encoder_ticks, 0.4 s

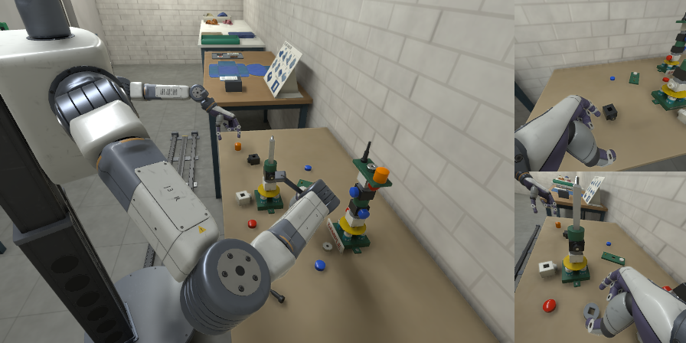R joints 14 66 -32 99 97 -46 -15, 468 -306 99, -19 36 -92, 88 47 0, 38, tips 15 10 124, 15 84 126, 6 43 74, -10 40 66, -22 39 59. L joints 34 50 -46 93 84 -46 10, 550 180 116, -18 -51 -84, -94 35 -1, 45, tips 15 -5 125, 15 -88 125, 6 -43 74, -10 -40 66, -21 -39 60. Torso joints 718. Base. Camera 35 -710 669, 49 65 -59, 81 -59 3
2208,2804,1689,3177,3155,1519,1877,38,15,10,124,15,84,126,6,43,74,-10,40,66,-22,39,59,2432,2615,1524,3110,3002,1529,2163,45,15,-5,125,15,-88,125,6,-43,74,-10,-40,66,-21,-39,60,718,0,0,2048

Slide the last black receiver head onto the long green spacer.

2208,2803,1689,3176,3155,1520,1876,38,15,10,124,15,84,126,6,44,73,-10,40,65,-21,39,59,2433,2613,1523,3108,3002,1528,2162,45,15,-5,125,15,-88,125,6,-43,74,-10,-41,66,-21,-39,60,718,-7,-14,2089
